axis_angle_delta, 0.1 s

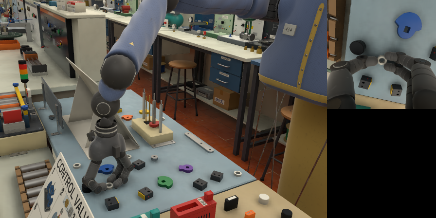R 945 42 2, 0 0 -100, -96 -26 0, 14, tips 0 -20 158, 15 16 160, -15 17 160. Base. Camera 1208 801 567, -47 -80 -37, -87 49 3

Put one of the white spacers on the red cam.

position: -0.6 -0.3 2.1; rotation: 0.20 0.03 -0.98 0.3; gripper: 0.0; thumb: 0.0 0.4 -0.1; index: 0.0 -0.4 -0.1; middle: 0.0 -0.4 -0.1
